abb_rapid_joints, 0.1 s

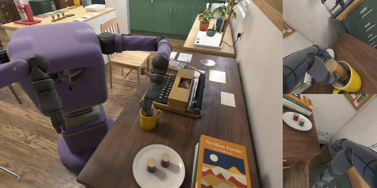R joints 111 21 -81 111 63 -98 86, 534 -35 943, 0 0 -100, 100 0 0, 83, tips 17 -11 104, 26 92 107, 7 92 107. L joints 93 74 -74 111 93 -53 -5, 553 312 883, 7 -8 -99, -76 64 -11, 37, tips 16 -12 106, 26 -65 106, 7 -64 106. Torso joints 184. Camera 1016 72 1372, -72 32 -62, 41 91 0
T_ROB_R: MoveAbsJ [111.0,20.5,-80.5,111.4,62.8,-98.2,86.5], vmax, fine, tool0;
T_ROB_R: g_MoveTo 82.6;
T_ROB_R: Set_thumb [16.7,-10.8,104.2];
T_ROB_R: Set_index [26.3,91.7,106.6];
T_ROB_R: Set_middle [7.2,91.7,106.6];
T_ROB_L: MoveAbsJ [93.1,74.5,-73.8,111.4,92.9,-52.9,-4.7], vmax, fine, tool0;
T_ROB_L: g_MoveTo 37.1;
T_ROB_L: Set_thumb [16.2,-11.8,105.6];
T_ROB_L: Set_index [26.3,-64.5,106.2];
T_ROB_L: Set_middle [7.2,-64.5,106.2];
Set_torso [184.0];

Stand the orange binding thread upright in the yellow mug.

T_ROB_L: MoveAbsJ [91.2,73.8,-74.6,111.2,91.2,-50.7,-4.6], vmax, fine, tool0;
T_ROB_L: g_MoveTo 22.4;
T_ROB_L: Set_thumb [17.4,-22.3,104.6];
T_ROB_L: Set_index [26.3,-57.1,104.4];
T_ROB_L: Set_middle [7.2,-60.9,105.5];
